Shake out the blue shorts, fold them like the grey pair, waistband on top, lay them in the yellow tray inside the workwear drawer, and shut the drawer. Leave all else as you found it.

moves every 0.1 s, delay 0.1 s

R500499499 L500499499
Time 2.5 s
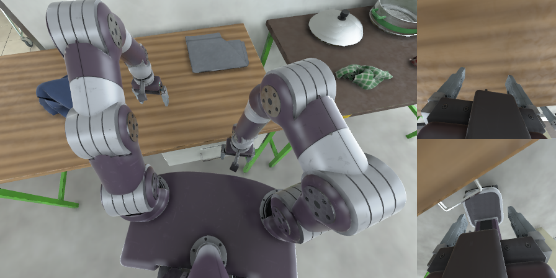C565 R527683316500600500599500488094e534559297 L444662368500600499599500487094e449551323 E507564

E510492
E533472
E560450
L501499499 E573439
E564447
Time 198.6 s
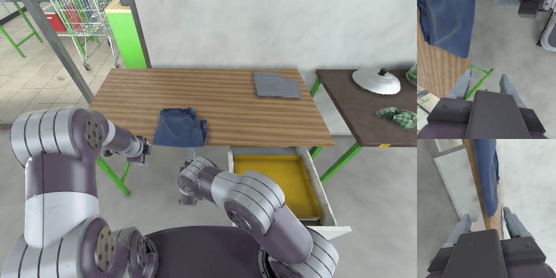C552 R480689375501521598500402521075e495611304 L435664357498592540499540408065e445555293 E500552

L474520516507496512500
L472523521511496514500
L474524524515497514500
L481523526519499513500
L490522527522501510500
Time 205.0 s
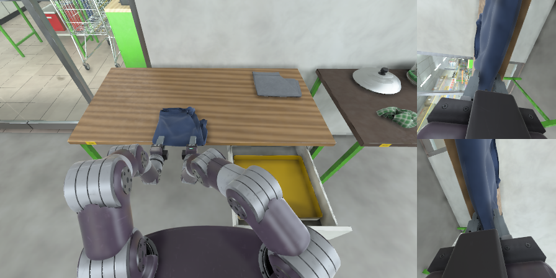C552 R480689398501522598500402522032e501616315 L441689395501521598499598479033e444611317 E500552

hold
hold
hold
R501498500501500500490 L500499500500500500490
R501498500501500500490 L501499499500500500490
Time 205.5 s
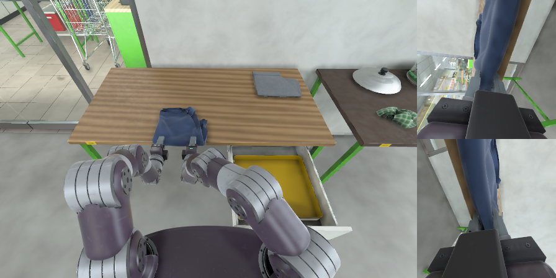C552 R481689397501523597500403523020e501616315 L441689395501522598499598478020e444611317 E500552

R500498500500500500494 L501498499500500500493
hold
hold
R501499500
R501499500501500500492 L500499499500500500493
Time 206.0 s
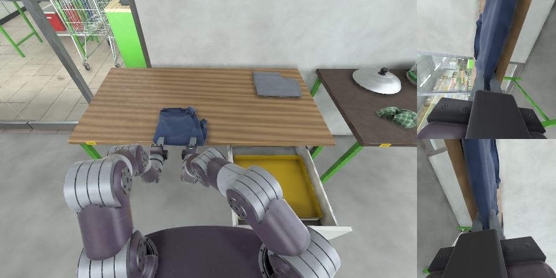C552 R480689398501522597500403522016e501616315 L441689395501522598500598478015e444611317 E500552

R501499500501500500492 L501499499500500500493
R501499500500500500493 L501499499500500500495
R501499500500500500493 L501499499500500500495
R501499500500500501493 L500499499500500500495
hold
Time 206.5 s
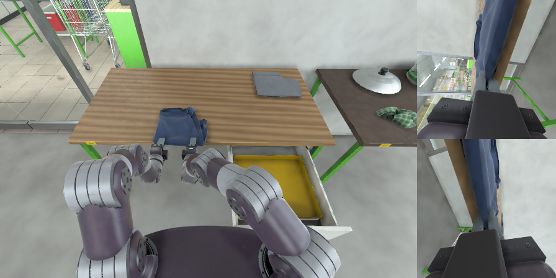C552 R480689397501522598500402522013e501616315 L441689395501522598500598478009e444611317 E500552

hold
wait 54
R501492500498500500500 L501492499498500501500
R501485500496500500500 L501485499496500501500
R501481498495500500500 L501480498495500500500
R501480498495500500500 L501479497495500500500
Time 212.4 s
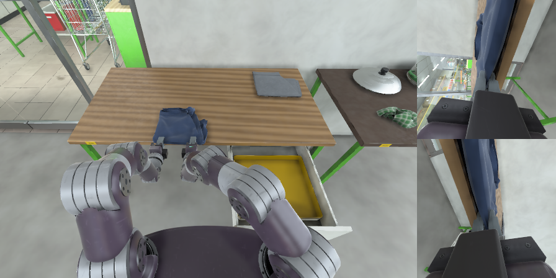C552 R481685397501526597501403526013e501609314 L441686395501526597499597474009e444604316 E500552

R501479498494500500500 L500479497494500500500
R501479498493500500500 L501479498494500500500
R501478498494500500500 L501477498494500500500
R501476498495500500500 L501476498494500500500
R501476498495501500500 L500476498495500500500
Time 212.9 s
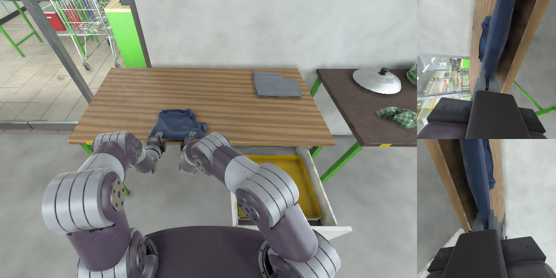C552 R480674397500536593500407536013e503594313 L441675394501536593499593464009e445589312 E500552

R501475498495501500500 L500475498496500501500
R501475498496500500500 L501474498496500501500
R501475498496500500500 L501474497496500500500
R501475498496500500500 L501474497496500500500
R501474497496500500500 L501474497496500500500
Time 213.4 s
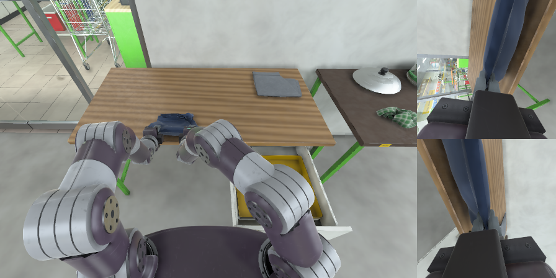C552 R480663396500543590501410543013e505583311 L441664393501543590499590457009e446578307 E500552

R501474497496500500500 L501475497495500500500
R501474497495500500500 L501474497495500500500
R501475497495501500500 L500474497495500500500
R501475497496501500500 L500475496496500501500
R501476497496500500500 L501475496496500501500
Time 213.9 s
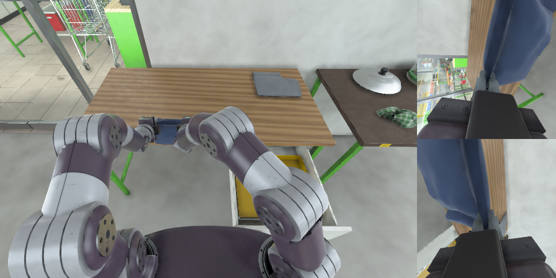C552 R480649395500551586501414551013e509568307 L441649392501551586499586449009e447564299 E500552

R501476497495500500500 L501476496496500500500
R502478496495500500500 L501477496496500500500
R501478496496500500500 L500477496496500500500
R501478496496501500500 L501478496496500500500
R501479496496501500500 L500479496496499501500
